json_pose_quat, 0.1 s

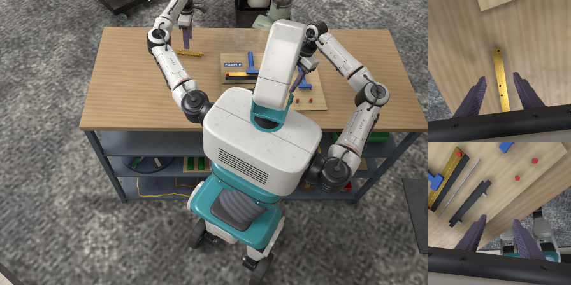R 433 62 153, -19 15 -97, -36 -93 -7, 58. L 494 589 82, -1 0 -100, -91 -41 1, 60. Base. Camera -539 -177 1206, 46 27 -84, 53 -85 2
{"right": {"position": [0.433, 0.062, 0.153], "rotation": [0.055, -0.976, 0.179, 0.109], "gripper": 0.058}, "left": {"position": [0.494, 0.589, 0.082], "rotation": [0.001, 0.840, -0.543, -0.003], "gripper": 0.060}, "base": [0.000, 0.000, 0.000]}

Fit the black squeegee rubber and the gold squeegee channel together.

{"right": {"position": [0.432, 0.096, 0.138], "rotation": [0.079, -0.956, 0.242, 0.145]}, "left": {"position": [0.494, 0.589, 0.073], "rotation": [0.001, 0.840, -0.542, -0.002]}}
